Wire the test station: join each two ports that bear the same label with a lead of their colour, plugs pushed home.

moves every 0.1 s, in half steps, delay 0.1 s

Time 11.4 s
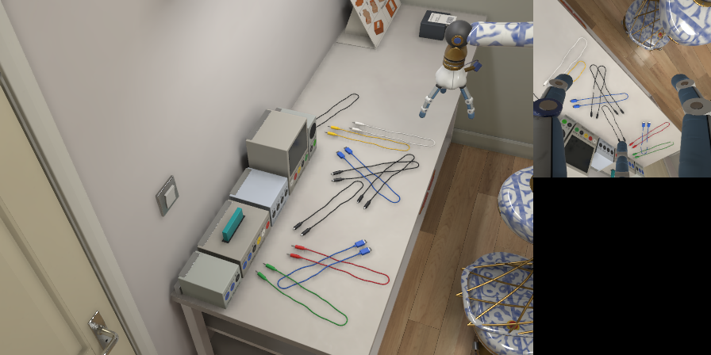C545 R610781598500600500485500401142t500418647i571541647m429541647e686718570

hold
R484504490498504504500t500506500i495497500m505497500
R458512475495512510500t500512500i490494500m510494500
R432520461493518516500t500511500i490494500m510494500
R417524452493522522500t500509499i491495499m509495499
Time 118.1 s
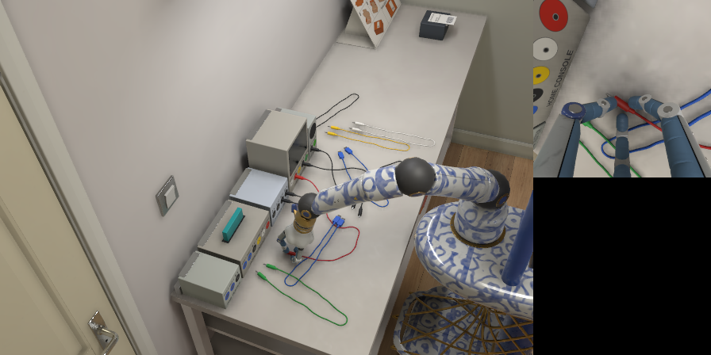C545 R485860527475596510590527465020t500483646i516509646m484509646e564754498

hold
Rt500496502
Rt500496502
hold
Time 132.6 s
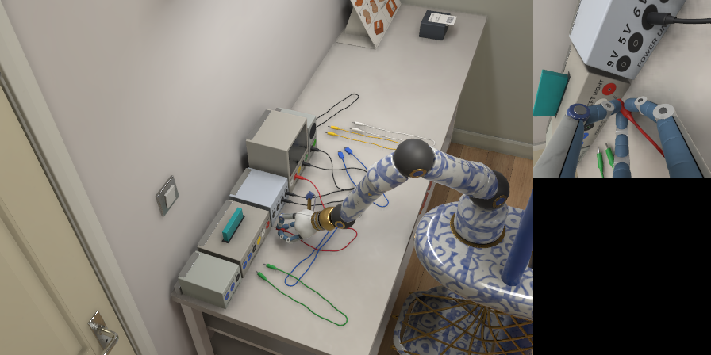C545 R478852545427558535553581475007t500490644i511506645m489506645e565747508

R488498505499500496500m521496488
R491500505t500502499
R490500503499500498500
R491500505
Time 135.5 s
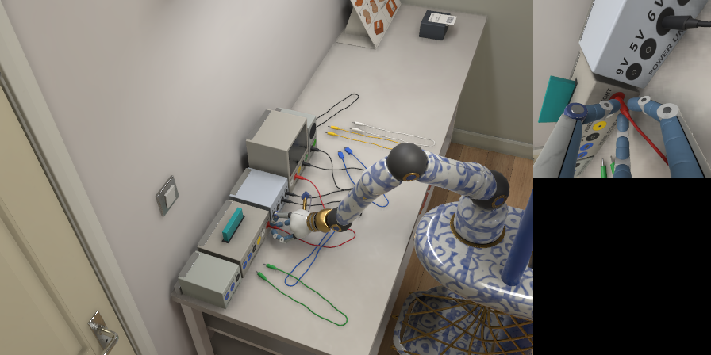C545 R474852548420547538543588480015t500488644i514510645m486509645e561751509

R515506493516500531500t500495502i502500501m498501501
R516506494516500531500t500494502m498500501
R516506494513500531500t500495502i502500501m498500501
R512504495508500519500
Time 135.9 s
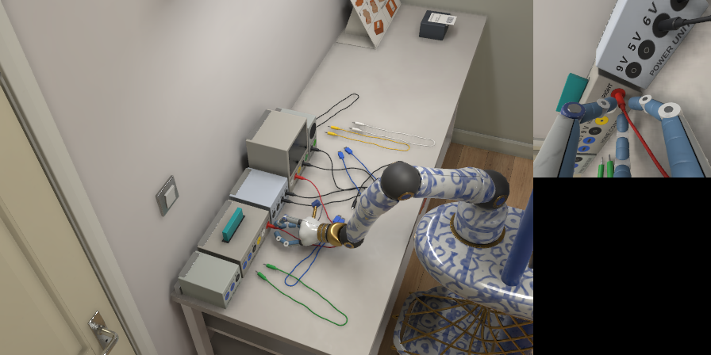C545 R477853546412524541522597490021t500482645i516510646m484510646e557761502

hold
Rm499500500
Rt500499500
Rt500502500i499499500m502499500
Rt500505500i497498500m504498500
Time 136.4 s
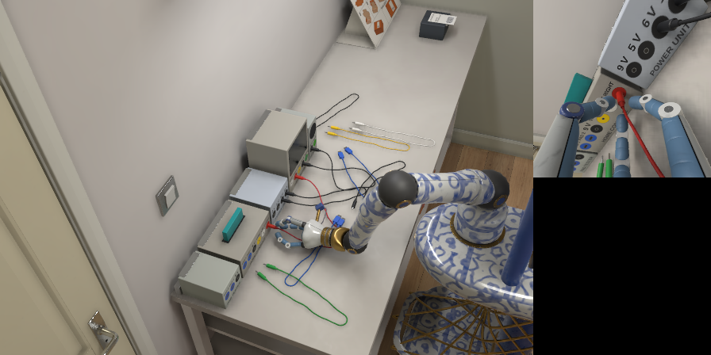C545 R478853546411518542516598493023t500480646i517510646m483510646e555766500

R501500502
Rt500504500i497498500m504498500
Rt500504500i497498500m504498500
Rt500504500i497498500m504497500
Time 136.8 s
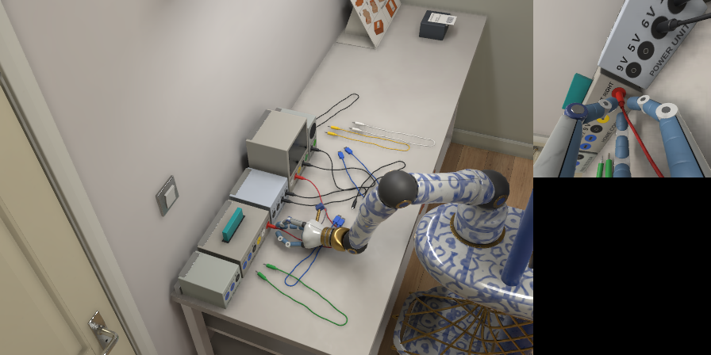C545 R478853546411518542516598493015t500485646i514508646m486508646e555766500

Rt500504500i496498500m504497500
R498498501i496498500m503498500
R497496500t500502499i497498499m504498498
R494496502t500508496i491495495m510494494
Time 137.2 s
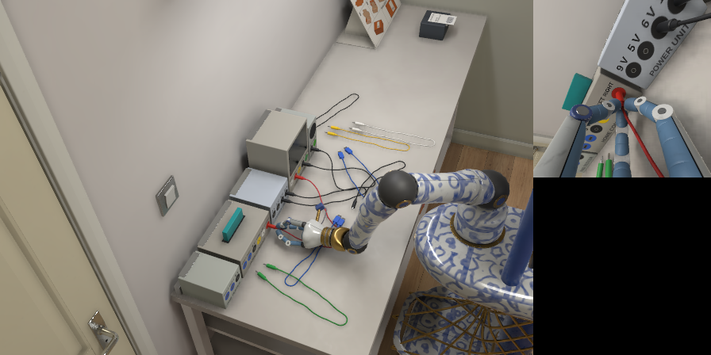C545 R478853546411518542516598493006t500490646i510506646m491505647e555766500

R491498505t500512494i486492491m516491490
R487500506i486492491
R484500509t500511494i486492491m515491490
R482500510t500511494i485491490m516490489
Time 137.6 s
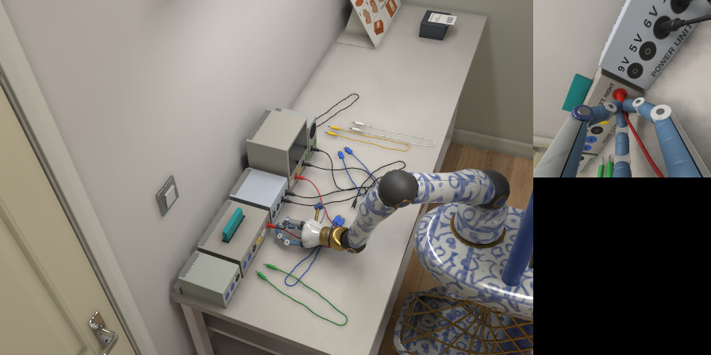C545 R477853546411518542516598493001t500493645i508505645m493505645e555766500

R479498510t500511494
R478498511t500512494i484490490m517489489
R476498512t500512493i483490489m518488488
R476500512
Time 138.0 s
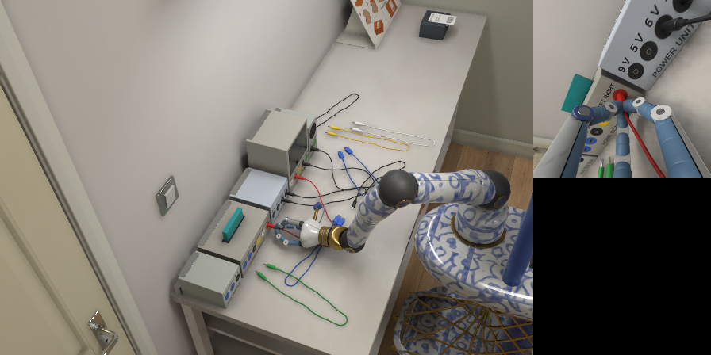C545 R476853546411518542517598493000t500494644i508505645m493506645e555766501

R476500512
hold
hold
R488500505t500509495i485491490m516489490
R498500501t500500499i494497496m506495496
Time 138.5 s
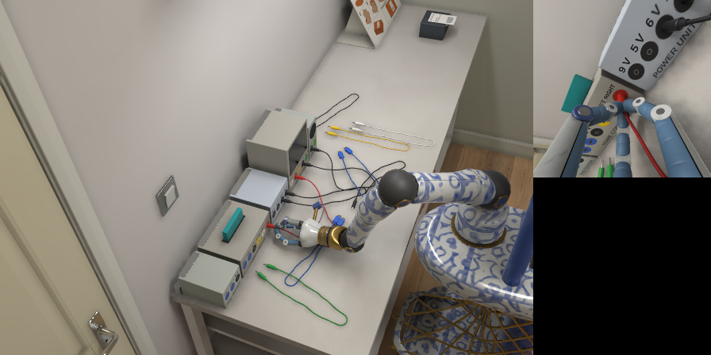C545 R476852546411518542517598493000t500495644i508504645m493506644e555766501

R498500501t500489502i505503501m494502501
R497498503t500486503i509506502m490504502
R500496500494500490500t500486502i510507502m489505502
R506494498489500478500t500494501i506504501
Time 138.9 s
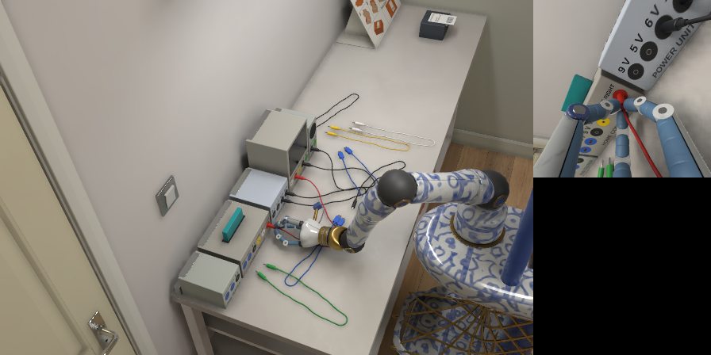C545 R476852547411518542516598493012t500485646i512506645m489507645e555766501

R510486497488500474500m497502500
R512478495487500472500
R509474495487500472500m501500500
R510472497487500472500
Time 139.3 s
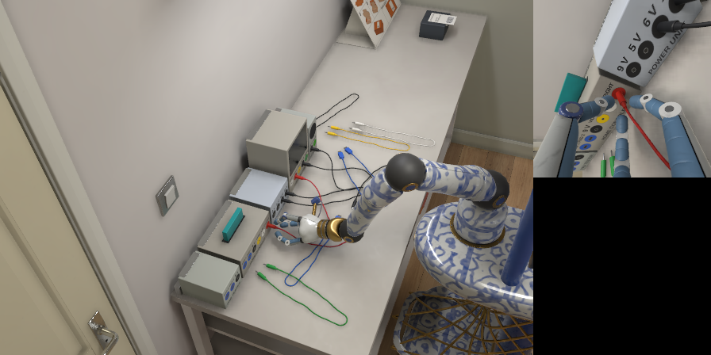C545 R478850546416537540533593484026t500479647i518510646m482511646e561753505

R509472498488500471500
R509472498488500471500
R507474496487500472500
R506474498486500475500
